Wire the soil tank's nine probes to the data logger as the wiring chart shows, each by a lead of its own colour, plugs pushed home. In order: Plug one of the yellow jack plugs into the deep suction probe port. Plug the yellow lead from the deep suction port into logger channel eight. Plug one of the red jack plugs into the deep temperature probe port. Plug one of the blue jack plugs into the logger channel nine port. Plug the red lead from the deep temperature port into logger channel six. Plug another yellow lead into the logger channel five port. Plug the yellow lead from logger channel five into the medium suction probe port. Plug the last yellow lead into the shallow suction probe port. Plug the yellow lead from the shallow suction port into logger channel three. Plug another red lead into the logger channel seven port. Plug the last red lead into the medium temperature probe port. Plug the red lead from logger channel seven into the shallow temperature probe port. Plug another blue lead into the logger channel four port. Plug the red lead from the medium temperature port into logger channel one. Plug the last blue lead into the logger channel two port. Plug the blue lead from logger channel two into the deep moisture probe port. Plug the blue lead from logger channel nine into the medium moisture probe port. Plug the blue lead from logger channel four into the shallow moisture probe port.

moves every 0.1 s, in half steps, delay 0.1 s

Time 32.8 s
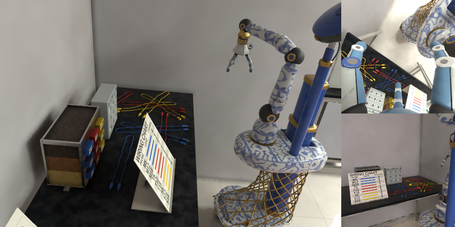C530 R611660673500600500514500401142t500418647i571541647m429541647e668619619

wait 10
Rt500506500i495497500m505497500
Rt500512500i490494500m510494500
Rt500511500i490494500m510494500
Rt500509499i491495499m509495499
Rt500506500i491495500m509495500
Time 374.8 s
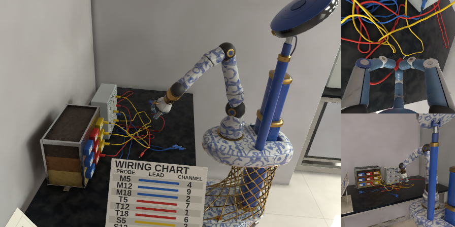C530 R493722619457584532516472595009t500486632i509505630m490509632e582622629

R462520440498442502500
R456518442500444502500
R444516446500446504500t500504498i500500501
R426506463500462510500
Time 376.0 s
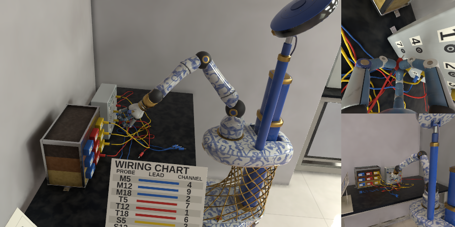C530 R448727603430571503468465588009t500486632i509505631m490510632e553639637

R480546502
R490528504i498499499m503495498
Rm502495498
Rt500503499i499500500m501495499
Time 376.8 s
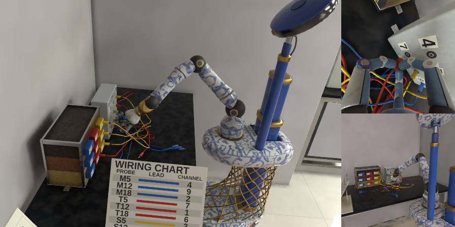C530 R444735604429571503468465588009t500486633i509505631m490509633e547645637

hold
Rm502496498
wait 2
R498500500500500504500
R494500502502500508500
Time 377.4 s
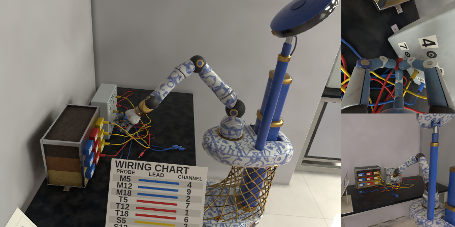C530 R444735604429571503469465588009t500487633i509505631m490509633e547645637

R492498504502502510500
R492498504500502510500
R494498502
hold
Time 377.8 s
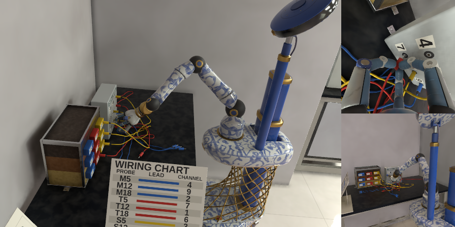C530 R442734604425566504472462588009t500487633i509505631m490509633e546646637

hold
R494502504500500496500
R490504508500500492500
R490508508
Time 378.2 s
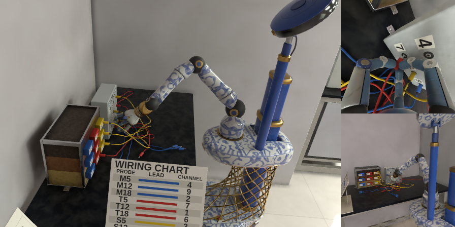C530 R441735605427568504471463588009t500486633i509505631m490509633e546647636

R492508506
R492504502
R492500500
R494498498
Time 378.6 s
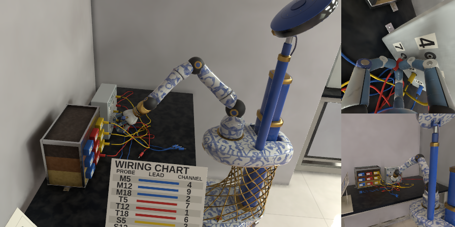C530 R440736606427568504471463588009t500486633i508505631m489509633e545648637

hold
hold
hold
R496500500500500504500t500505497i497498498m506494496
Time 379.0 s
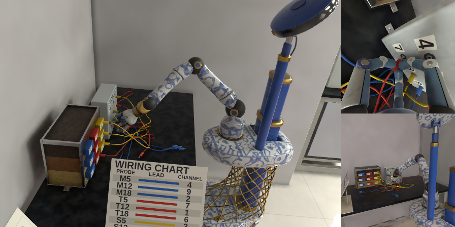C530 R440736606427568504471463588009t500486633i508505631m489509633e545648636

R496500500500500508500t500509494i493496495m510492492
R496500500500500510500t500511493i491494493m512491490
R496498498500500512500m512490490
R494498498500500512500i494496497m512490490
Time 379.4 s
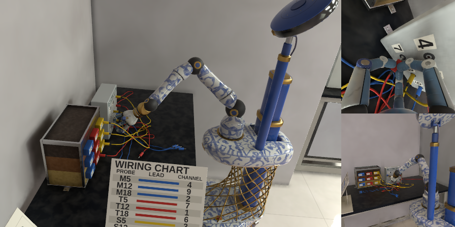C530 R439736606423564504473461588005t500487633i504502626m490509633e544648637

R496500498500500510500t500509494i498499501m509490492
R498500498500500510500t500507496i502501505m505491495
R498500500500500510500i504502506m504491496
R496498500500498508500t500506497i505503506m503492496
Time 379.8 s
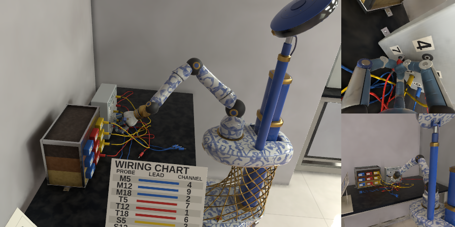C530 R438735606418557505477459588001t500488633i500500625m493510633e543650639

Rt500505497m502493497
Rt500504498i506503506m501493498
Rm501493497
hold
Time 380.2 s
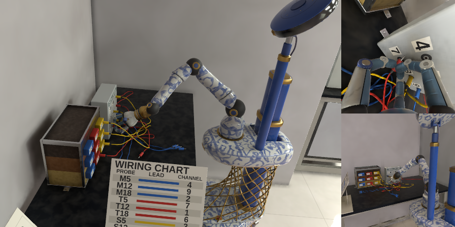C530 R438735605417556504476458588003t500487634i502502627m492510634e543651640

Rm501494498
R502502500i504503505m502496498
R508502500t500503498i505503505m501496498
R516500500t500502498i506503505m499497498
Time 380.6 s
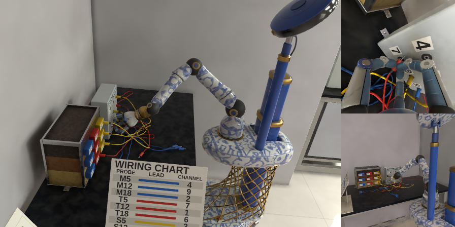C530 R439735605417556504476458588005t500487634i504503629m492510635e543650640

R518498500500502496500t500501498i506503504m498498498
R516496500500502492500i504502502m498497498
R512496498500500488500t500501498
R510496498500500484500m499496498
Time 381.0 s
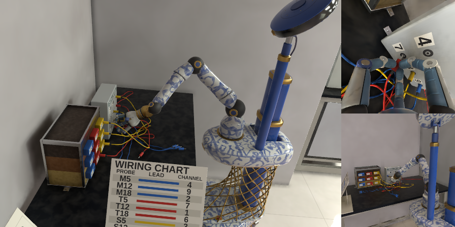C530 R442735605420560505475460588010t500486633i510506633m489510633e545647638

R508494500500500482500m499495498
R506494498500500484500m500494499
Rt500503498
R502498498
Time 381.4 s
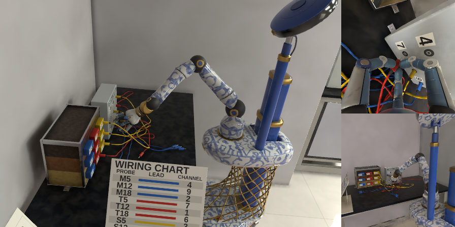C530 R444734605427568504471463588012t500486633i510506633m487508634e547644635

Rm503495498
Rt500504498m503495497
Rm504495497
Rt500505497m504494496
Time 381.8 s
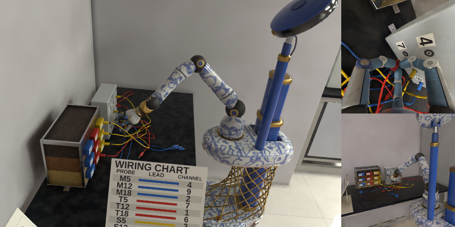C530 R444734605427568504471463588012t500486634i510506633m487507634e547644635

R496500500500500506500m505494496
R492500498498500512500
R490500498498500514500t500506496m506494495
R490500498500500514500e492510502
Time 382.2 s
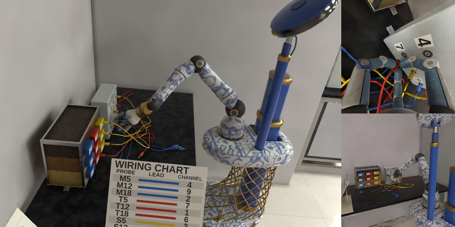C530 R442734605423564504473462588012t500486634i510506633m487507634e547645636

R488502500500500512500m507493494
R490504502500500508500t500506496
R490506506m507492494
R492508506t500507496
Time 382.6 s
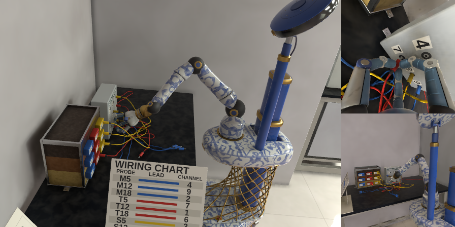C530 R440735605419558505476460588011t500486633i510506633m487508634e545647636

R494504504m507491494
R492498502m508491493
hold
Rt500507495m507491493
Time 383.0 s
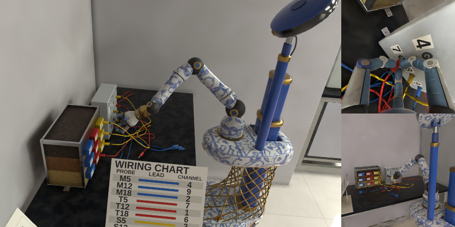C530 R439735606419558504476460588010t500486633i510506632m488507633e544648637

hold
Rt500508495m508491493
Rt500506496i499499499m505494495
R494498500500500502500i495497496m507495495
R490498500500500504500t500508495i491495494m510493493
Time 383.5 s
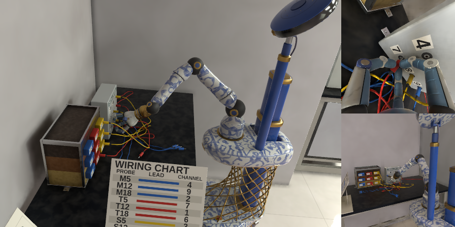C530 R439735605418558504476460588010t500486633i510505631m488507633e544649637

R490498500500500506500t500511493i488493492m513492490
R490498500500500506500i491495494
R492500500
R496500500t500509494i497498500m511492491
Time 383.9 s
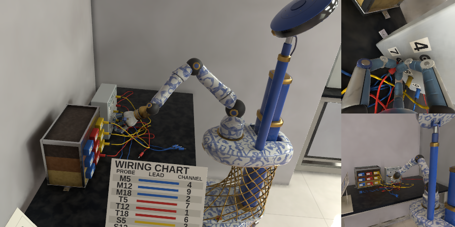C530 R437735605417555505478459588003t500487633i502501625m490509633e543650637

Rt500507496i502501504m507492494
Rt500506496i503502505m505492495
Rt500506497i504502506m505494496
R506500500t500504497i506503506m504494496
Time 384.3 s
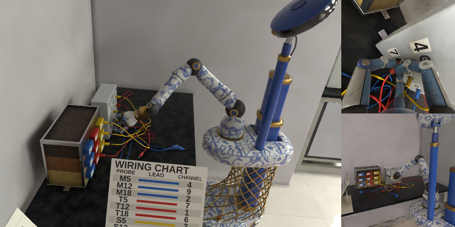C530 R437735605417555505478459588002t500488633i500501624m491510633e543650637

R514500500t500502498i508504507m501496498
R518500500t500500499i510505508m499497499
R518498498500500498500t500500499i509505507
R518496496500500494500i507504505m499496499
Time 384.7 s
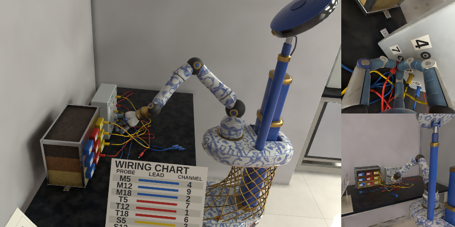C530 R440735605417555505478459588009t500486634i509505632m490509634e544648638

R520492492500500494500i503501501m499496498
R514494494500500496500t500502498i501500500m499495498
Ri499499499
Rt500503498m501495498
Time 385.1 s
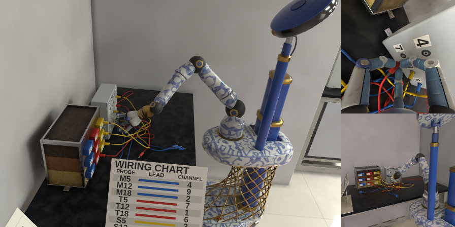C530 R443734604418558505476459588012t500486633i512507633m488508633e546646636

hold
Rt500504498m502495498
R502496500
R510484500
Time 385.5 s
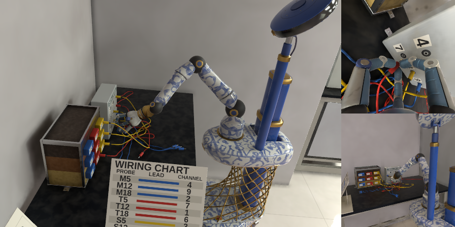C530 R443733604418558505476459588012t500486633i511506633m487508634e547646636

R518472500t500504497m503495497
R526462500t500505497m504494497
R534460500m504494496
R546456498m505494496
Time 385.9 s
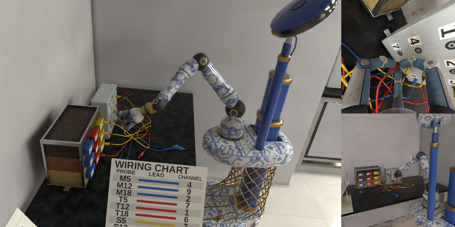C530 R447727604418557504476459588012t500486633i511506633m487507634e551641636

R556456500500502498500t500505497
R572460507498512496500m506494495e566452484
R586472515498524494500t500506496m506493495
R594496525498540492500m506493495
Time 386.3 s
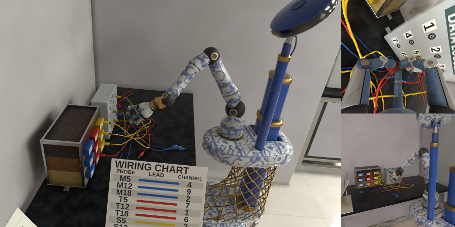C530 R461719605419559508480460590011t500486633i511506633m488508633e563631633

R596514533498552490500t500506496m506493495
R598524539496558488500
R596526541494558488500
R590526539494558488500t500507496m506492495
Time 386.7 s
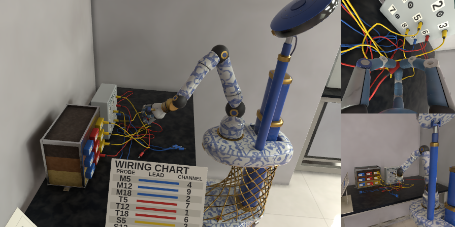C530 R482722612432564534511463592011t500487633i511506633m488508633e573625626

R584528541494560490500e492504496
R574528543492560490500
R560526546490560490500m506491494
R546526544490560492500t500507495
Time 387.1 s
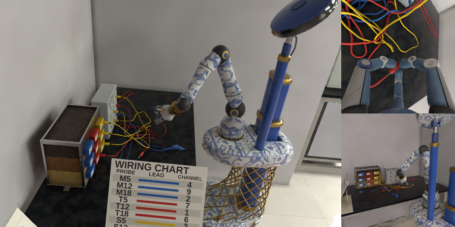C530 R502728623458572556550467580010t500487633i511506633m488508633e573625625

R534528546490558492500
R522528548490558494500
R518526548488558496500
R516526548488558496500m507490493
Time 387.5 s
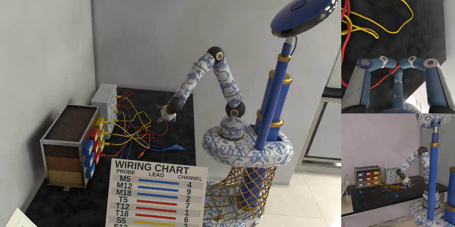C530 R508733631483577562575469559010t500487633i511506633m488508633e568628627

R516526550490556498500
R514528556492546500500
R514530562492532500500
R514530566496518500500
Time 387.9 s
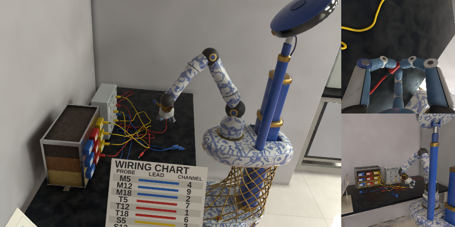C530 R512739642507581558591471530010t500487633i511506633m489507633e562632632

R512530562t500507494m507490492e496508530
R508530546
R504530530t500504495i502502500m505491493
R502518514t500498496i508505500m499494493
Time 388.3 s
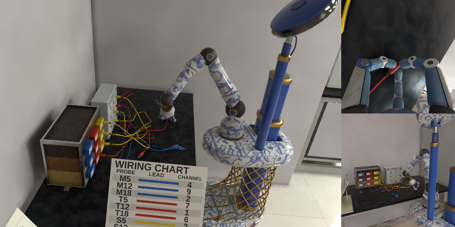C530 R515746654510582556592472525010t500487632i511506632m489507633e561634638

Rt500497497i509505500m498495494
Rt500497498i505503500m496495496
R500504500500500500500t500498499m495496498
Rt500498500i499500500m494497500
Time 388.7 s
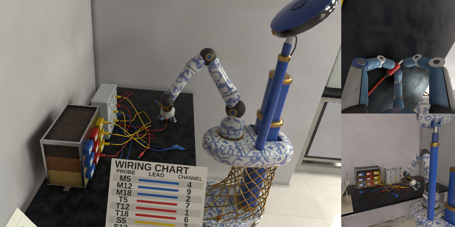C530 R515747655510582556592472526018t500483629i518511632m489506627e560635639

R500500498t500497502m493498502
R502484496t500497503m492499504
R506466492500500500500t500498503m492500505
R524456480496500502500t500499502m497504504
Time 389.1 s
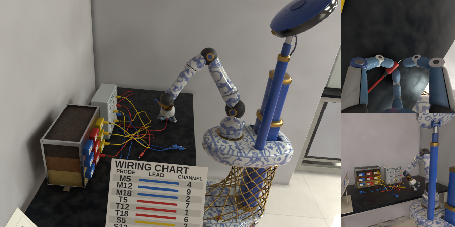C530 R515745654510582556592471526023t500480631i518511632m482504629e561634639

R540462466492500502500m501505502
R540472466492500500500m502504501
R532482472492500500500
R518492484
